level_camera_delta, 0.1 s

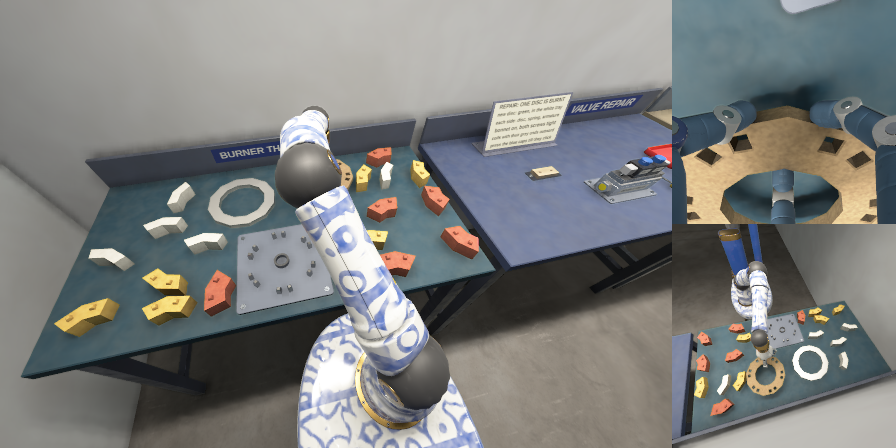R -57 588 600, -1 100 1, -84 -2 53, 50, tips 0 -31 145, 26 15 145, -34 19 147. Base. Camera 654, 0 78 62, 100 0 0

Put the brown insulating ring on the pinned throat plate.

R494487459501488500485t500523490i470488485m538478480 B500500500
